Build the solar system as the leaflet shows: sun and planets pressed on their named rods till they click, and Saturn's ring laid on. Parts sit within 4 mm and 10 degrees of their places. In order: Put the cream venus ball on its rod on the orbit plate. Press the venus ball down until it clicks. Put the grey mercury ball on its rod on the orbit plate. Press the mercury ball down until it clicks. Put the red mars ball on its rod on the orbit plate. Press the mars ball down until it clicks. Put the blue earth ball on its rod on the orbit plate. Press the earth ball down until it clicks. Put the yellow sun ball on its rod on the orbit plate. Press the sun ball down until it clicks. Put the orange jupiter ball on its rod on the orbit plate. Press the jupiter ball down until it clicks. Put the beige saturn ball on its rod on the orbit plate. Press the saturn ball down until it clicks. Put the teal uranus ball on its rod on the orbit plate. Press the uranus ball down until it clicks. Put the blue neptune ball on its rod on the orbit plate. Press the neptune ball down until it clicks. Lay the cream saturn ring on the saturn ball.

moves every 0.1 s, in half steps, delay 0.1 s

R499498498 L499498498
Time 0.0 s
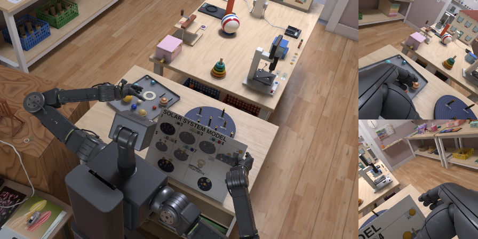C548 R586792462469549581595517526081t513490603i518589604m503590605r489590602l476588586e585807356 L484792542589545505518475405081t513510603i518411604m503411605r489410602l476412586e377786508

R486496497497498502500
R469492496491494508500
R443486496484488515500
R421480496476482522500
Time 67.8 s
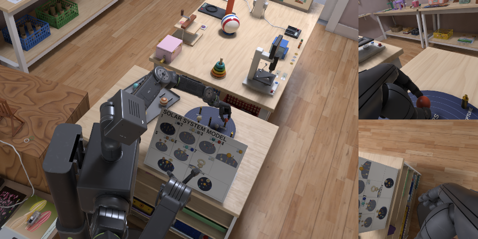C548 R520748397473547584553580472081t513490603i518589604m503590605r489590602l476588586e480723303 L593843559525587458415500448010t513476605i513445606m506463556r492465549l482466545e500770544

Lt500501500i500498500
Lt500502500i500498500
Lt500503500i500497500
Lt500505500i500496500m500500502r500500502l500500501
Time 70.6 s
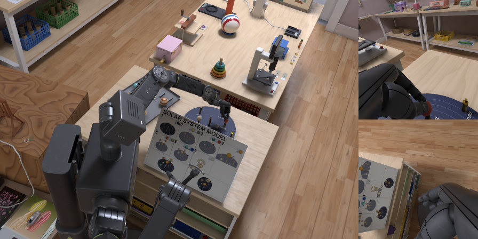C548 R520748396473547584553580472081t513490603i518589604m503590605r489590602l476588586e480723303 L593840559526587459415501447000t513467604i514456606m505463561r492466554l482467549e499770545

L495484496t500500499i500502499r500499500
L495480496t500506501i500494500m500500501r500500502l500500501
Lt500508501i499490500m500500502
Lt500506501l500500501
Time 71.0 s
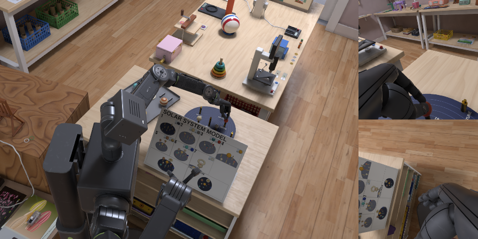C548 R520748397473547584553580472081t513490603i518589604m503590605r489590602l476588586e480723303 L593838559525587458415500448000t513471604i514452605m505463562r492466555l482467549e497768545

Ll500500501
hold
hold
L499474498500498500500t500503500i500497500
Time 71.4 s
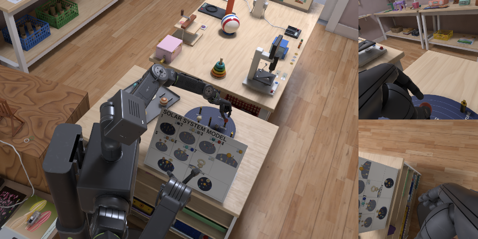C548 R520748397473547584553580472081t513490603i518589604m503590605r489590602l476588586e480723303 L593838559525587458415500448006t513474605i513447605m505463563r492466555l482467550e497768545

L494448502500494500500
L479416511500490500500t500508500i499492500
L457404525500486500500t500511500i499489500
L427418546499476498500
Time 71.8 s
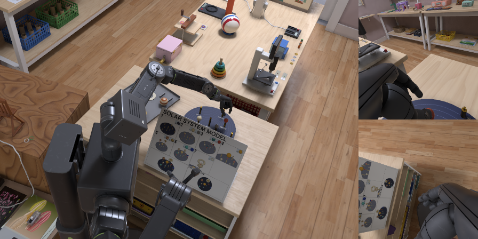C548 R520748397473547584553580472081t513490603i518589604m503590605r489590602l476588586e480723303 L590828561527587460417500444017t513481605i513440605m505463563r492466555l482467550e491765547

L403446564498468497500i500495500
L385480576498456497500
L378506580498448497500
L376524581498448497500e397522495
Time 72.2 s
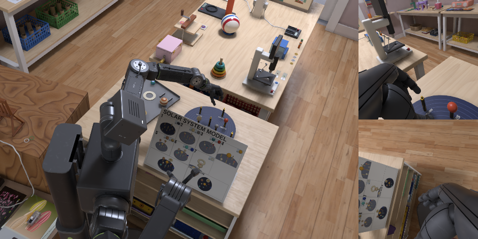C548 R520748397473547584553580472081t513490603i518589604m503590605r489590602l476588586e480723303 L574822572536587466431500427025t512486605i513435605m505463563r492466555l482467550e472767549

L376534581498452497500e405522489
L376538581498456497500e415524485
L376540581498458497500
L375538582499458498500
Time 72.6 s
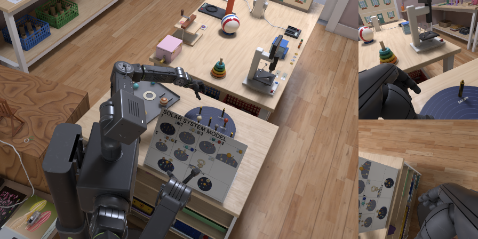C548 R520748397473547584553580472081t513490603i518589604m503590605r489590602l476588586e480723303 L555828586546585475453500412025t512487605i513435605m505463563r492466555l482467550e457771547

L375536582499458498500
L375532582499456498500e438520478
L375530582501454497500e442524476
L374528581501452497500e449534476
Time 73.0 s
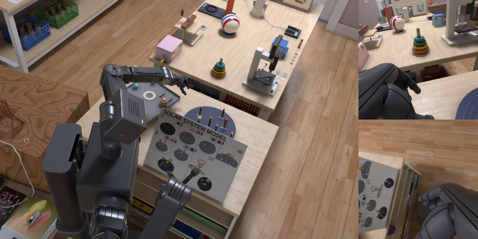C548 R520748397473547584553580472081t513490603i518589604m503590605r489590602l476588586e480723303 L535834601552584487475500403025t512487605i513435605m505463563r492466555l482467550e447774544

L374526581501450497500
L375524580501446497500
L377522578502442496500
L384522574501438494500
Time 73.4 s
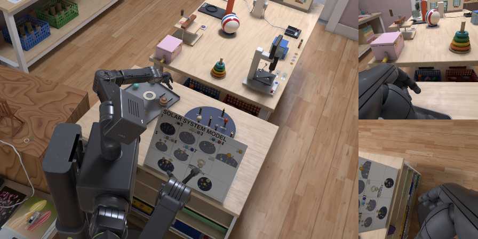C548 R520748397473547584553580472081t513490603i518589604m503590605r489590602l476588586e480723303 L516838614555583502504500400025t512487605i513435605m505463563r492466555l482467550e440779540

L392522569501436494500
L400526566501444497500
L406532565502456499500
L421540558502474499500
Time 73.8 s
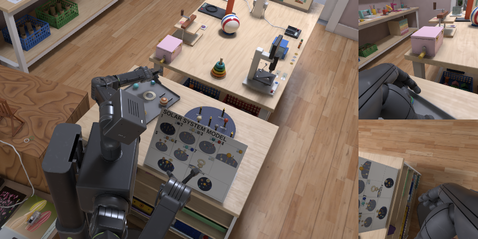C548 R520748397473547584553580472081t513490603i518589604m503590605r489590602l476588586e480723303 L497843628553582521536500407025t512487605i513435605m505463563r492466555l482467550e439786538

L437546550502486499500
L460544535
L481538522
L495524510501498502500
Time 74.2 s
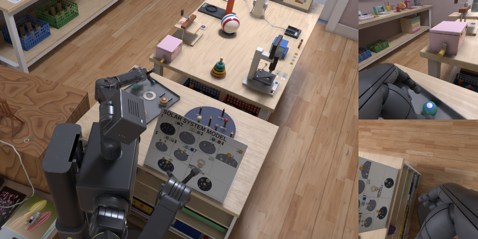C548 R520748397473547584553580472081t513490603i518589604m503590605r489590602l476588586e480723303 L491850633553582523540500408025t512487605i513435605m505463563r492466555l482467550e444788539

hold
hold
hold
hold
hold
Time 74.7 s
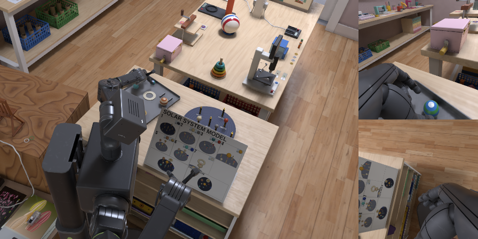C548 R520748397473547584553580472081t513490603i518589604m503590605r489590602l476588586e480723303 L491852634552582523541500409025t512487605i513435605m505463563r492466555l482467550e445789539

hold
L501500497
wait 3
L504508500
L510518501e519520500
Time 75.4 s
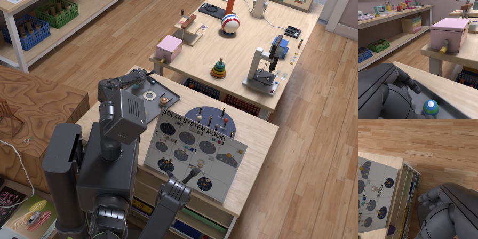C548 R520748397473547584553580472081t513490603i518589604m503590605r489590602l476588586e480723303 L491852634552582523540500409025t512487605i513435605m505463563r492466555l482467550e446789539

L514524503e528528499
L515522505e529530498
L512518504e524524497
L508510502e518520498
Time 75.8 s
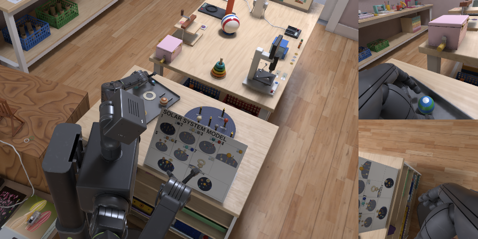C548 R520748397473547584553580472081t513490603i518589604m503590605r489590602l476588586e480723303 L493856635552582523540500409025t512487605i513435605m505463563r492466555l482467550e450794539

L504504500
hold
hold
Lt500496500i500503500
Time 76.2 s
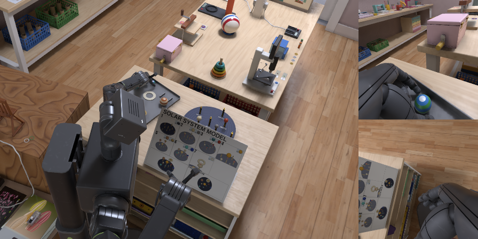C548 R520748397473547584553580472081t513490603i518589604m503590605r489590602l476588586e480723303 L494857635552582523540500409025t512487605i513435605m505463563r492466555l482467550e451795539

Lt500494500i500505500
L499498498
Lt500495500i500505500
Lt500495500i500505500
Li500505500
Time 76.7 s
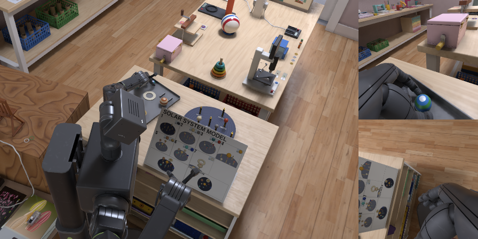C548 R520748397473547584553580472081t513490603i518589604m503590605r489590602l476588586e480723303 L494857635552582523540500409016t513480605i513441605m505463563r492466555l482467550e451795539

Lt500495500i500505500
Lt500497499i500503499m500500499
Lt501493498i501506498m500500497r500500498l500500498
Ll501500498
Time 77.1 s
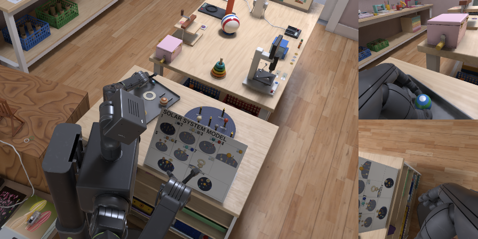C548 R520748397473547584553580472081t513490603i518589604m503590605r489590602l476588586e480723303 L494857635552582523540500409013t513478605i513443605m505463562r492466555l482467550e451795539

Lt501492498i501507498m500500497r500500497
Lt500493499m500500497l501500498
Lr500500498
Lm500500497r500500498l500500498
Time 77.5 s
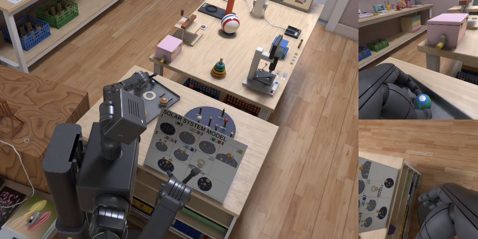C548 R520748397473547584553580472081t513490603i518589604m503590605r489590602l476588586e480723303 L494857635552582523540500409012t513478605i513443605m505463558r492467552l483467547e451795539

hold
L499496498
L499492498r499499499l500499499
L499482498e492504495
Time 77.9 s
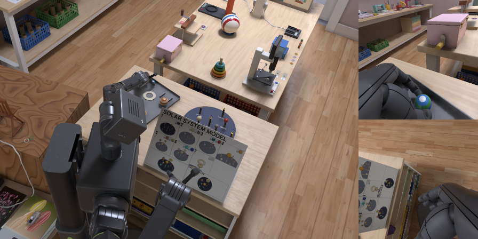C548 R520748397473547584553580472081t513490603i518589604m503590605r489590602l476588586e480723303 L494857635552582523540500409012t512478605i513443605m505463556r492466551l482467546e451795539

L499466498500502500500e484500494
L499438498500506500500
L499404498500508500500t501492498i500507499r500499499
L499374498500510500500
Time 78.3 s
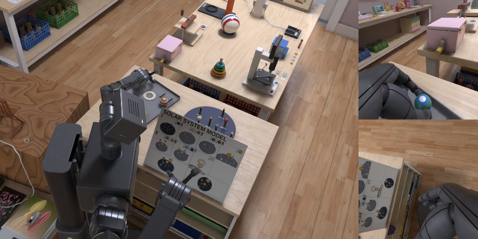C548 R520748397473547584553580472081t513490603i518589604m503590605r489590602l476588586e480723303 L494849635553582522539500408012t512478605i513443605m505463556r491466550l482466545e447793538

L499356498502512499500
L502348499502512499500
L503346498502512499500
L507344496500512500500
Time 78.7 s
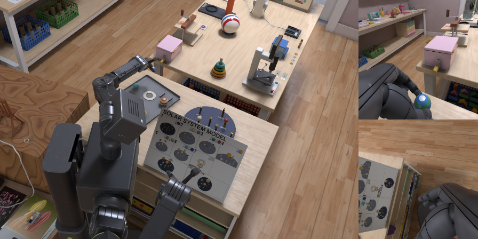C548 R519748397473547584553580472081t513490603i518589604m503590605r489590602l476588586e480723303 L493825635554582519533500406011t512477605i512443605m505463555r492465549l482466545e440783539

L508344495499512498500
L515344493499514498500
L522346490502514499500
L534348486502516499500
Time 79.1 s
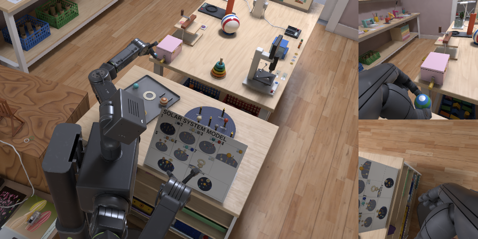C548 R520748397473547584553580472081t513490603i518589604m503590605r489590602l476588586e480723303 L495801634555582515526500404011t512477605i512443605m505463555r492465549l482466545e438774540

L544350484500516500500
L557358478500520500500
L573368473500526500500
L592386465501534497500
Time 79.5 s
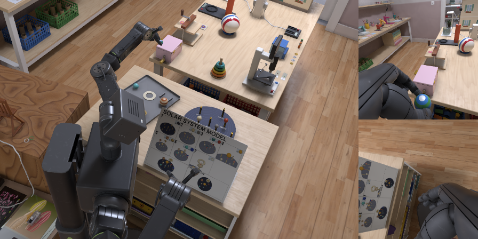C548 R520748397473547584553580472081t513490603i518589604m503590605r489590602l476588586e480723303 L504778631556582509516500401011t512477605i512442605m505463555r492465549l482466545e443766543

L610406461501542497500
L625432454502544499500
L634458450500544500500
L638480441500542500500
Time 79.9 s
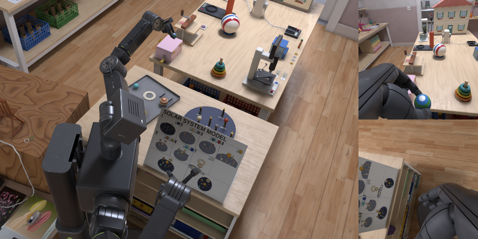C548 R520748397473547584553580472081t513490603i518589604m503590605r489590602l476588586e480723303 L522765624557582496493500400011t512477605i512442605m505463555r492465549l482466545e455762547

L635496433500540500500
L628506421501540497500
L617514409501540497500
L604524396499542498500
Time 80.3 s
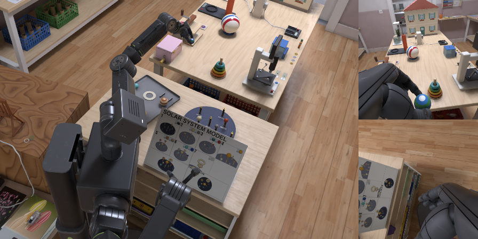C548 R520748397473547584553580472081t513490603i518589604m503590605r489590602l476588586e480723303 L544766612555582484471500404011t512477605i512442605m505463555r492465549l482466545e463761549

L591532385500546500500
L574542377500548500500
L559548370499548498500t500494498
L543554366497548499500e477514498
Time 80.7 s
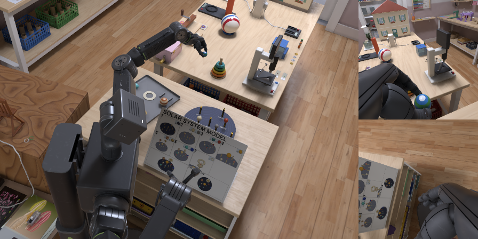C548 R520748397473547584553580472081t513490603i518589604m503590605r489590602l476588586e480722303 L557772593549582471448501415011t512477604i512443605m505463555r492465549l482466545e463762549

Re498502501 L532558364497548499500e473516496
L520564364497550499500e474516493
L517572366499552498500e478514495
L512584374500554500500e486512497
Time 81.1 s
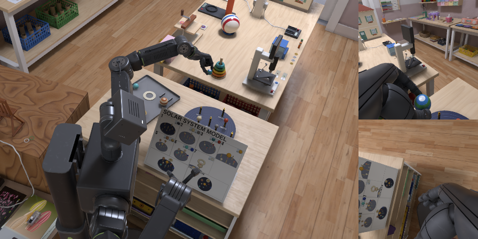C548 R520748397473547584553580472081t513490603i518589604m503590605r489590602l476588586e480722303 L562782571539582459427501432012t512477604i512443605m505463555r492465549l482466545e459764548

L510596382498552501500e494510499
L509608395498542501500e499512498
L507618407497528499500
L504628421497518499500
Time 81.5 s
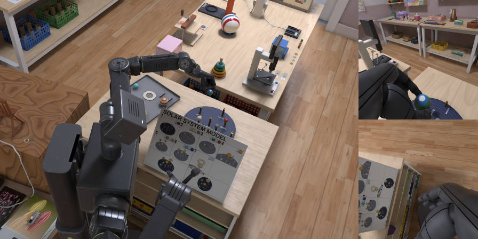C548 R520748397473547584553580472081t513490603i518589604m503590605r489590602l476588586e480722303 L564799553528582450412500452012t512477604i512443605m505463555r492465549l482466545e458765548

L502638437499510498500
L500642452500508500500
L499642465500506500500
L499630479500506500500
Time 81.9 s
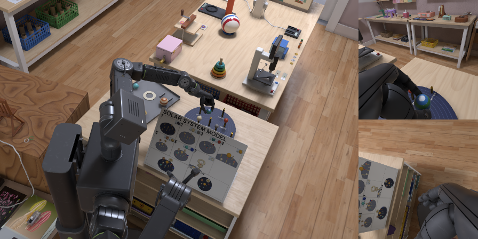C548 R520748397473547584553580472081t513490603i518589604m503590605r489590602l476588586e480722303 L565821544525582448410500457012t512477604i512443605m505463555r492465549l482466545e461766549

L496614490500504500500
L496592498
L496570500503502501500
L497546499
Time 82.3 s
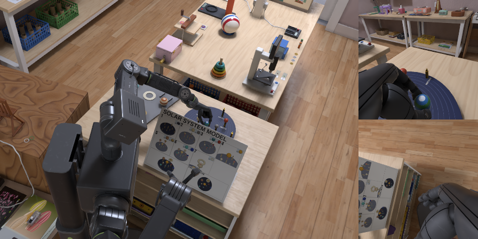C548 R520748397473547584553580472081t513490603i518589604m503590605r489590602l476588586e480722303 L565838543524582447409500459012t512477604i512443605m505463555r492465549l482466545e467768549

L497524499
hold
L497502499500500500500
hold
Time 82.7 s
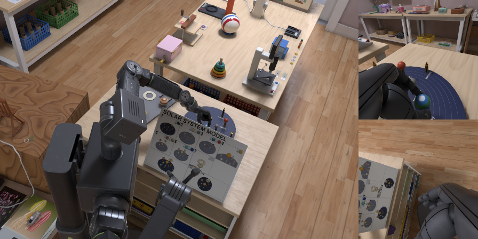C548 R520748397473547584553580472081t513490603i518589604m503590605r489590602l476588586e480722303 L565841543523582448409500459012t512477604i512443605m505463555r492465549l482466545e469769549

hold
hold
L499500498
L496504498
L496508498
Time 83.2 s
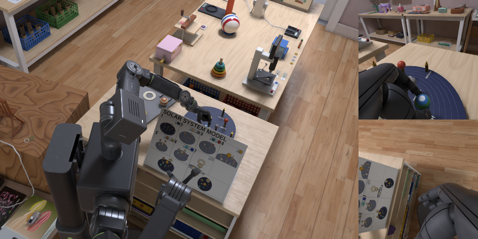C548 R520748397473547584553580472081t513490603i518589604m503590605r489590602l476588586e480722303 L565842543523582448409500459012t512477604i512443605m505463555r492465549l482466545e469769549

L496510498
L499510498
L499510498
hold
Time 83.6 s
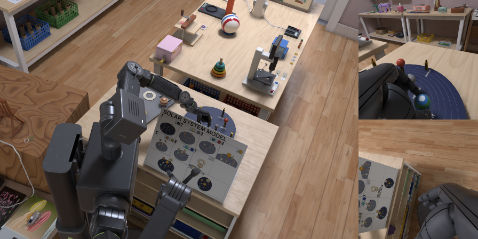C548 R520748397473547584553580472081t513490603i518589604m503590605r489590602l476588586e480722303 L565843543523582448409500460012t512477604i512443605m505463555r492465549l482466545e470770549

hold
hold
hold
hold
Lt501495500i501506499
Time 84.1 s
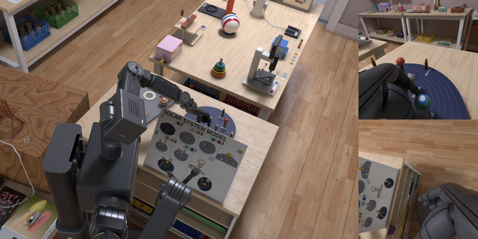C548 R520748397473547584553580472081t513490603i518589604m503590605r489590602l476588586e480722303 L564844543523582448409500459012t512477604i512443605m505463555r492465549l482466545e470770549

Lt500498500i500502500
Lt500501500i500499500
Li500499500
Lt500502500i500498500
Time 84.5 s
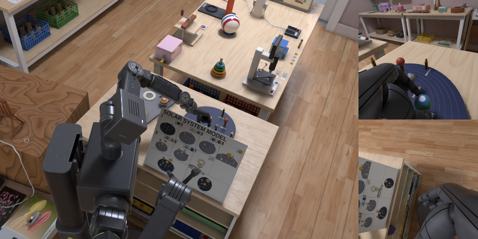C548 R520748397473547584553580472081t513490603i518589604m503590605r489590602l476588586e480722303 L565844543523582448409500459014t512479604i512441606m505463555r492465549l482466545e470770549

Lt500502500i500497500
Lt500503500
Lm500500503r500501502l500500501
Lm500500505r500501504l500501503
Lt501501500m500500505l500501503
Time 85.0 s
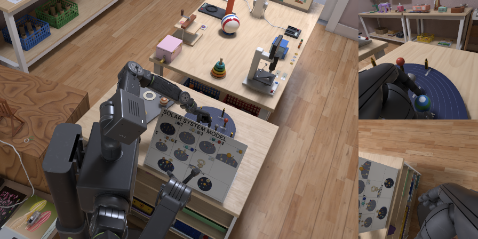C548 R520748397473547584553580472081t513490603i518589604m503590605r489590602l476588586e480722303 L565844543523582448409500459018t512482604i512439606m505464557r492466551l482466546e470770549

L497496499m500500502r500500504l500501503
L497488499m500500502r500500502
L497478499t500497500i500504500m500500502r500500502l501500502
L496470498t500495500i500506500
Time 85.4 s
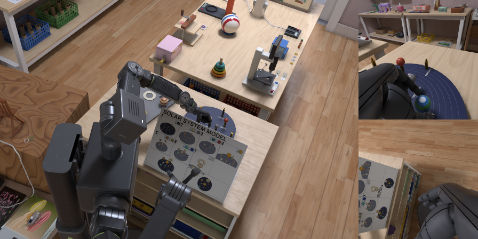C548 R520748397473547584553580472081t513490603i518589604m503590605r489590602l476588586e480722303 L565843543523582448409500460019t513482604i512438606m505464561r492466555l482468549e469770549

L494464499i500507500
L494472499t500496500i501507500
L497480499t500496500i501507500
Lt500496500i501507500
